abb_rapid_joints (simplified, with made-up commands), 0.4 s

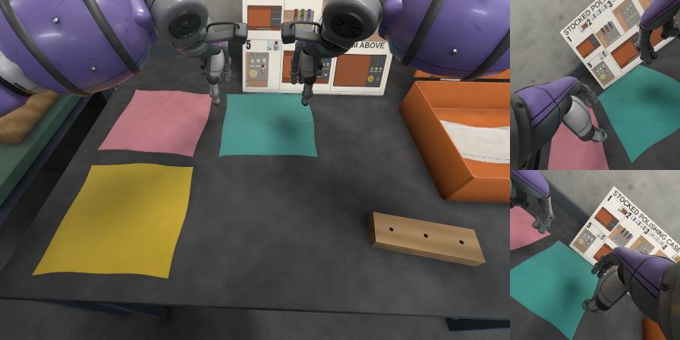R joints 120 38 -91 99 58 -69 62, 606 -99 141, 0 0 -100, 100 9 0, 56, tips 15 11 125, 24 83 126, 7 83 126, -10 40 66. L joints 108 33 -75 98 50 -79 58, 607 75 142, 1 0 -100, -100 10 -1, 56, tips 15 -11 125, 24 -82 125, 6 -82 126, -10 -40 66. Torso joints 395. Base. Head 0 54. Camera 171 0 445, 59 0 -81, 0 -100 0
T_ROB_R: MoveAbsJ [120.0,37.8,-91.5,98.6,58.4,-69.2,61.9], v10, fine, tool0;
T_ROB_R: g_MoveTo 56.5;
T_ROB_R: Set_thumb [14.6,11.1,124.9];
T_ROB_R: Set_index [24.1,82.5,125.7];
T_ROB_R: Set_middle [6.6,82.7,125.5];
T_ROB_R: Set_ring [-9.8,39.9,65.6];
T_ROB_L: MoveAbsJ [107.8,33.1,-75.0,97.7,50.2,-79.1,57.5], v10, fine, tool0;
T_ROB_L: g_MoveTo 56.5;
T_ROB_L: Set_thumb [14.8,-10.9,124.6];
T_ROB_L: Set_index [23.7,-82.3,125.4];
T_ROB_L: Set_middle [6.5,-82.4,125.5];
T_ROB_L: Set_ring [-10.0,-40.3,66.4];
Set_torso [394.9];
Set_base [0.0,0.0,0.0];
Set_head [0.0,54.0];

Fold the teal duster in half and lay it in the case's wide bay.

T_ROB_R: MoveAbsJ [116.7,35.8,-94.0,90.7,55.6,-62.4,59.8], v150, fine, tool0;
T_ROB_R: g_MoveTo 56.6;
T_ROB_R: Set_thumb [14.7,10.7,124.9];
T_ROB_R: Set_index [24.1,82.8,125.7];
T_ROB_R: Set_middle [6.6,82.9,125.5];
T_ROB_R: Set_ring [-9.8,39.8,65.1];
T_ROB_L: MoveAbsJ [104.8,28.1,-76.5,88.1,46.5,-73.1,55.4], v150, fine, tool0;
T_ROB_L: g_MoveTo 56.7;
T_ROB_L: Set_thumb [14.9,-10.5,124.6];
T_ROB_L: Set_index [23.7,-82.6,125.4];
T_ROB_L: Set_middle [6.5,-82.6,125.5];
T_ROB_L: Set_ring [-9.9,-40.3,66.4];
Set_torso [393.7];
Set_base [-0.1,0.2,0.0];
Set_head [-0.1,53.9];
